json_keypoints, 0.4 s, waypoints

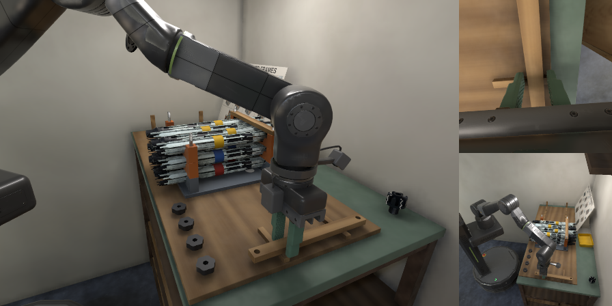R 218 -694 36, 0 0 -100, -70 -72 0, 32. Base. Camera -151 -734 343, 87 34 -37, 37 -93 1
{"arm": {"points": [218.3, -694.3, 156.0, 236.3, -675.6, 36.0, 200.2, -712.7, 36.0]}, "base": [0.0, 0.0, 0.000]}

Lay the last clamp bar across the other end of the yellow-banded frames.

{"arm": {"points": [218.4, -694.1, 159.9, 225.4, -686.9, 39.9, 211.4, -701.2, 39.9]}, "base": [0.0, 0.1, 0.000]}
